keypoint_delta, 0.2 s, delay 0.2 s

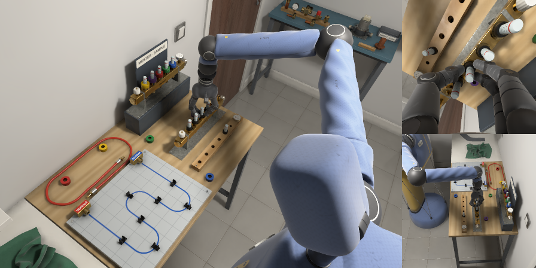R 98 985 1007, 1 100 0, -100 1 1, 17, tips 0 -21 177, 15 18 178, -15 18 178. Camera 1118, 7 75 66, 100 -9 0

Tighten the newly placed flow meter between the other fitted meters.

R501500499479501493516500507t500537481i500474487m500471486
